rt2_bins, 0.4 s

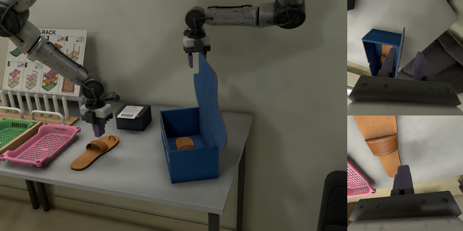R -102 -295 112, 0 0 -100, 55 84 0, 0. L -257 99 277, 0 0 -100, 4 100 0, 38. Base. Camera 1073 -208 712, -89 14 -43, 17 98 -5

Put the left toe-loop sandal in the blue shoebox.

0 121 91 124 128 128 125 129 128 128 128 128 128 128 151 128 128 128
